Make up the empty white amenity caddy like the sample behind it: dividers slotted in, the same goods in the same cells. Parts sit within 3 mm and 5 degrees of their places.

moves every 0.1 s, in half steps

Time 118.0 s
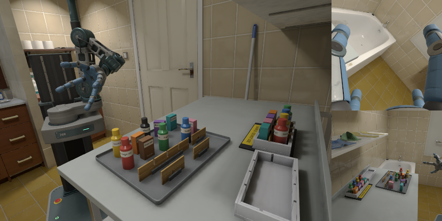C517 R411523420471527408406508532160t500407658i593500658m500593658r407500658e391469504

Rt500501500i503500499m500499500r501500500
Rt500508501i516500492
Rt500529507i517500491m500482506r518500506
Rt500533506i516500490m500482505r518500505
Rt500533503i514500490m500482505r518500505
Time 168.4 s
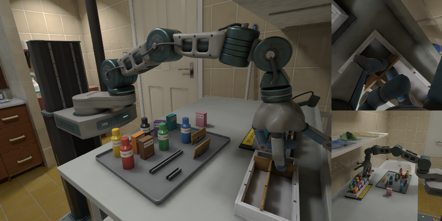C517 R567566343514599492442501418000t500490658i626500636m500509658r524500599e501492392

hold
Rt500489500m500507500
Rt500490498
Rt500490498m500507500
Rt500494500m500507500
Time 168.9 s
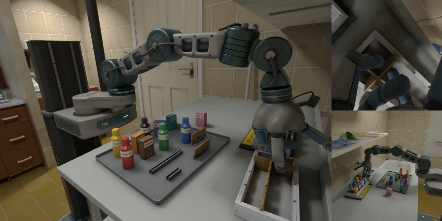C517 R567566343514599491443501418015t500480656i626500636m500515658r524500599e501492392

Rt500498501
Rt500501501
hold
hold
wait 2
R496466505499496498500
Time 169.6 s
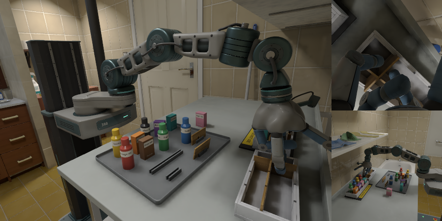C517 R567566343514599492443501418021t500480657i626500636m500520658r524500599e501492392

R493436511497490495500
R480440532491476489500
R467468549485460483500
R453482572484450482500
R443488585485444488500
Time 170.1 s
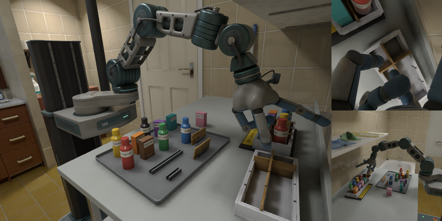C517 R560555355530595488471497404021t500480657i626500636m500520658r524500599e491472406

R437494591489444497500
R436496594493446504500
R436498594496446509500
R436498594497444514500
R439502590498440515500
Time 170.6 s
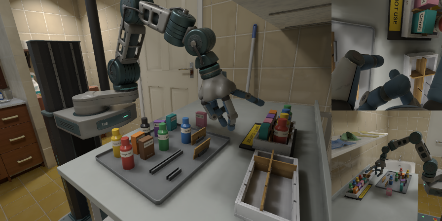C517 R544553381530595497523490403021t500480657i626500636m500520658r524500599e478458424

R442506588501438516500
R446510579504438518500e488494529
R450516571506438520500
R462526557503448517500
R475536539503464512500
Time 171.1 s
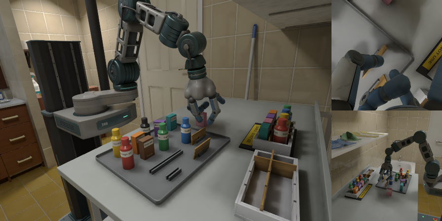C517 R531557399515598510569497428021t500480657i626500636m500520658r524500599e474456432

R485530521504480507500
hold
R497502499501498502500
hold
hold
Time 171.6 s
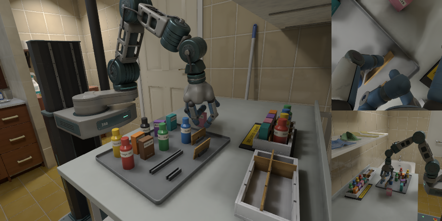C517 R530560401512598513574500432021t500480657i626500636m500520658r524500599e476457431

R500512500
R500530500
R502536499
R501528497
R499516498
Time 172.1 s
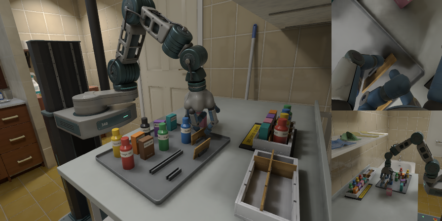C517 R530567401512598513573500432021t500480657i626500636m500520658r524500599e478459429

hold
hold
hold
Rt500511500m500493500
hold
Rm500493500
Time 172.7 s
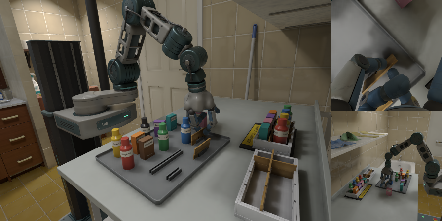C517 R530567401512598513573500432006t500489657i626500636m500514658r524500599e478459429

Rt500503500m500494500
hold
Rm500497499
Rt500501500m500496499
Rm500495498
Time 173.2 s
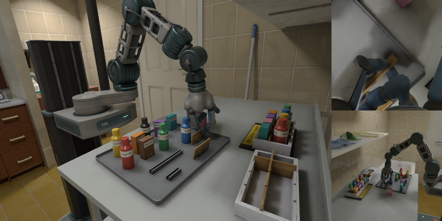C517 R530567401512598513573500432001t500490658i626500636m500510658r524500599e478459429

Rt500502499m500495497
Rt500503499m500495496
Rt500504498
Rt500504498
R500496500
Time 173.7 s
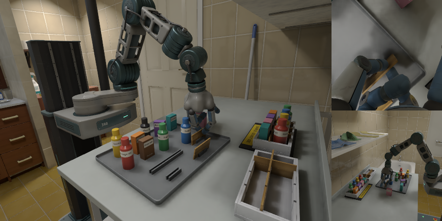C517 R530567401512598513573500432000t500491658i626500636m500510657r524500599e478459429

R500478500
R501456497500502500500
R498436485501510497500
R496428467500522493500
R495442447498534489500
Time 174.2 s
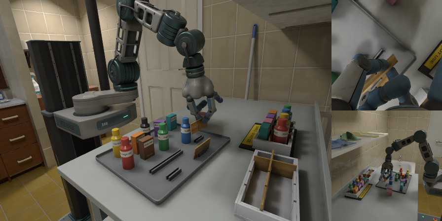C517 R530555398515598511568498426000t500491657i626500636m500510657r524500599e473455431

R497464431497544488500
R506482423499548487500
R513492419500548488500
R523500417502548492500
R531506414501550494500
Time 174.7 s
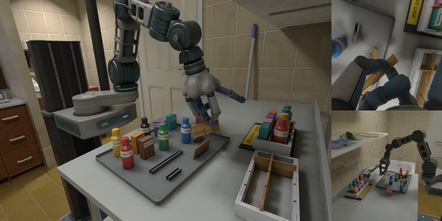C517 R532550378528596501531492405000t500491657i626500636m500510657r524500599e472455424

R537512413501550494500
R542514412503550493500
R548514411503550493500
R551514409504550495500
R554512409503550498500e545552444
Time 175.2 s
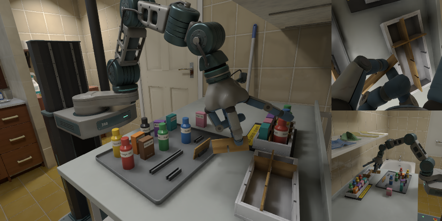C517 R545553351529595490480496402000t500491657i626500636m500510657r524500599e480464409

R558508412506548501500e548562441
R562498419508546509500
R564492425513542513500
R552500444512532511500
R536512463508522509500
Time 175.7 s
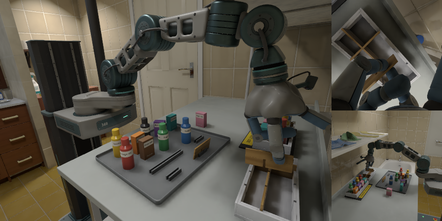C517 R559554332516598491446501416000t500491657i626500636m500510657r524500599e494484388

R519510486505512504500
R508504495
R502498499
hold
hold
hold
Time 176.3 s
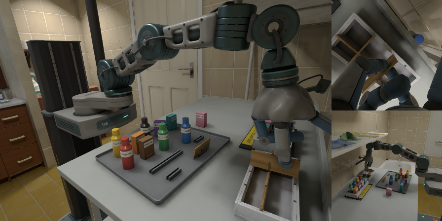C517 R560555331515599492443502418000t500491657i626500636m500510657r524500599e496490383

R500506500502500499500
R501516502503500501500
R501522502503500501500
R501520502
R500512500
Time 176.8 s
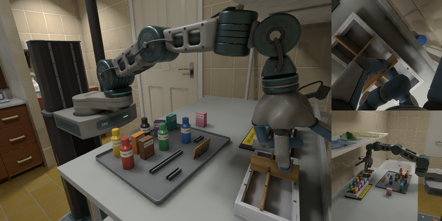C517 R561559331515599493443503418000t500491657i626500636m500510657r524500599e496492383

hold
R499502498
hold
hold
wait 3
R500510500
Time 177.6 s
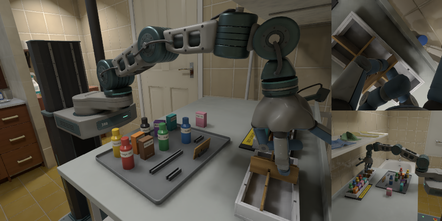C517 R561560331515599493443503418000t500491657i626500636m500510657r524500599e496492382

R500520500
R500516500
hold
hold
R500508500
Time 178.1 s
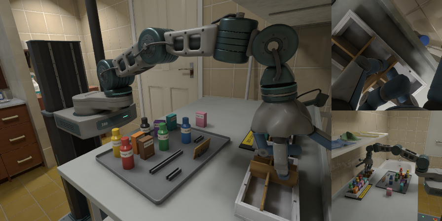C517 R561562331515599493443503418000t500491657i626500636m500510657r524500599e497493383

R500516500
R500520500
R500518500
hold
R500504500
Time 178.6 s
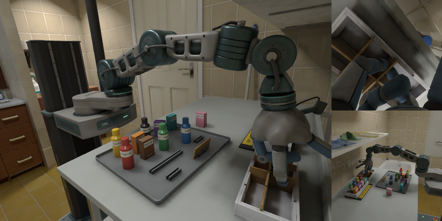C517 R561566331515599493443503418000t500491657i626500636m500510657r524500599e497494383

hold
hold
Rt500490499m500507500
hold
Rt500490498m500507500
Rt500493500m500507500
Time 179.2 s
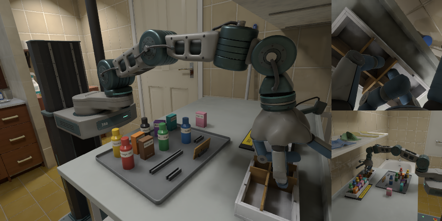C517 R561566331515599493443503418017t500481656i626500636m500517657r524500599e497494383

Rt500497501m500504500
Rt500500502m500502501
Rt500502501
hold
hold
hold
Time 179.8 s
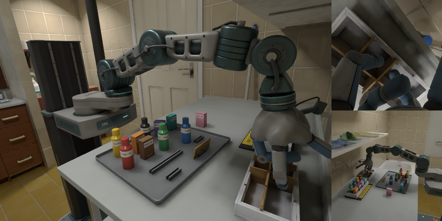C517 R561566331515599493443503418021t500480657i626500636m500520658r524500599e497494383

R497464502499498498500
R492436505498498497500
R477444519491492489500e475428551
R459478533487488482500e458414580
R449492544483484480500
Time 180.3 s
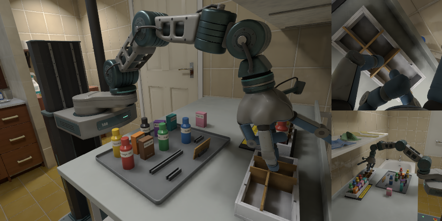C517 R555557336525596487449502414021t500480657i626500636m500520658r524500599e492480392

R445490548483474485500
R445490558486456497500
R450486567490442506500
R459484566493438511500
R463488561495438515500
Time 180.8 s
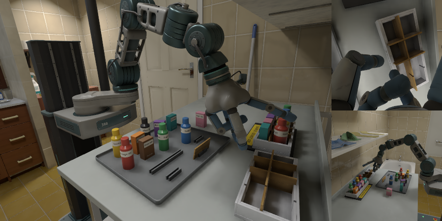C517 R543553352531594490492492401020t500480657i626500636m500520658r524500599e480465408

R463496561499436517500
R463504561501436516500
R462510559501436516500
R463518561502438515500
R464524563504438514500e501502516
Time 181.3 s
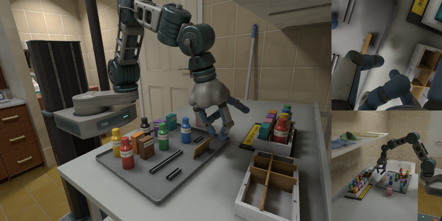C517 R533555369520598505549494413020t500480657i626500636m500520658r524500599e477461414

R466526555505442511500
R470526547505452508500
R479522530504468507500
R491512513
hold
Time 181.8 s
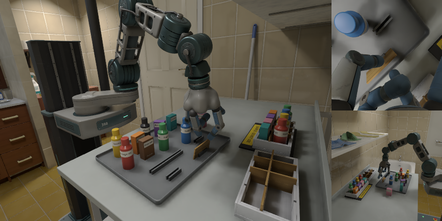C517 R528560378512598512573499432020t500480657i626500636m500520658r524500599e478461416

hold
hold
hold
R500516500
R500534500
R500536500
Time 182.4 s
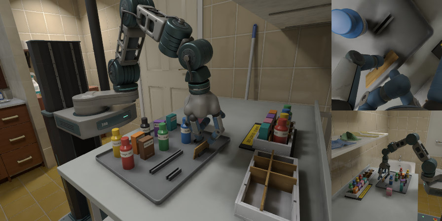C517 R528564378512598513573500432020t500480657i626500636m500520658r524500599e479463415

R498524501
R498512501
hold
hold
hold
Rt500510500m500493500
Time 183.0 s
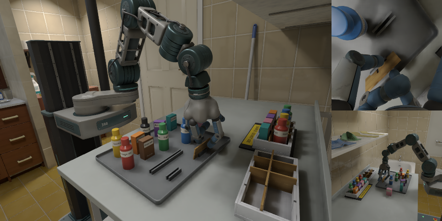C517 R527567378512599512573500432020t500480657i626500636m500520658r524500599e480464414

hold
Rm500493500
Rt500503500m500494500
hold
hold
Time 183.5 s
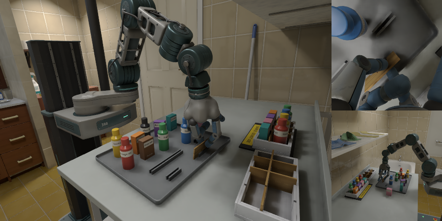C517 R527567378512599512573500432002t500490658i626500636m500511658r524500599e480464414

Rt500501500m500497499
Rt500502499m500496498
Rt500503499m500495497
Rt500504498m500495496
Rm500494496
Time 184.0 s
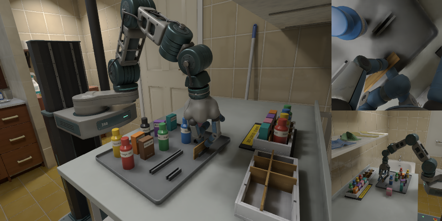C517 R527567378512599512573500432001t500490658i626500636m500510657r524500599e480464414

Rt500504498
R501498497
R503482493499502498500
R505466485500510496500
R510462463499524491500
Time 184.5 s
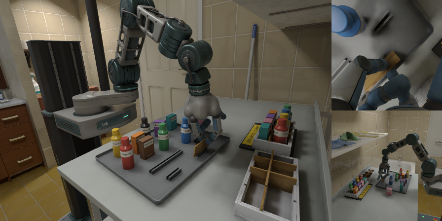C517 R528564377514598512571498430000t500491657i626500636m500510657r524500599e478462414

R517466440497538488500
R521470428495546484500
R521472428497548483500
R520476431497548483500
R521480432496548486500
